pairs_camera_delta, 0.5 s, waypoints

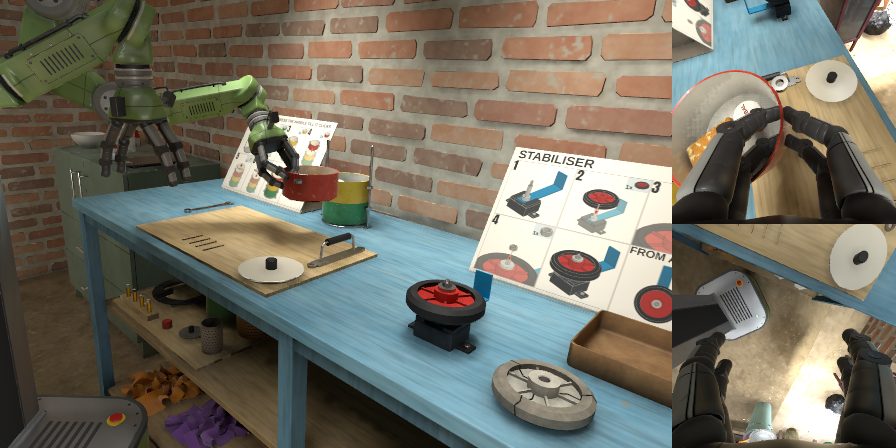R -343 -93 847, -2 94 34, 93 14 -33, 126, tips 18 -74 147, 18 74 147, -18 74 147, -18 -74 147. L -121 -107 1115, 41 87 -28, -85 25 -46, 0, tips 19 3 145, 18 -8 146, -18 -6 146, -18 7 146. Base. Camera 396, 4 -95 -29

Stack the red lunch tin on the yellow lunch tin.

R: position x=+0 y=+0 z=+0 | L: position x=+38 y=-37 z=+19 rotation rx=+1.8 ry=-32.6 rz=-10.3 thumb thumb_x=+0 thumb_y=-29 thumb_z=-21 index index_x=+0 index_y=+44 index_z=-36 middle middle_x=+0 middle_y=+43 middle_z=-36 ring ring_x=+0 ring_y=-42 ring_z=-35 | base forward=+0 left=+0 turn_left=+0.0
